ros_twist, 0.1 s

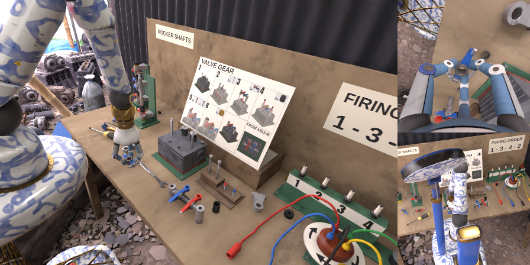R 364 -10 62, 1 0 -100, 100 -7 1, 21, tips 0 -21 147, 14 9 145, -15 10 145. Base. Camera 85 -620 609, 61 58 -54, 72 -69 7

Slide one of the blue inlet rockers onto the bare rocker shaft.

twist: {linear: {x: 0.116, y: 0.138, z: 0.183}, angular: {x: -0.03, y: -0.02, z: 0.08}}
gripper: {position: 0.006}
thumb: {thumb_x: 0.000, thumb_y: 0.000, thumb_z: 0.000}
index: {index_x: 0.000, index_y: 0.000, index_z: 0.000}
middle: {middle_x: 0.000, middle_y: 0.000, middle_z: 0.000}
cmd_vel: {linear: {x: 0.000, y: 0.000}, angular: {z: 0.00}}
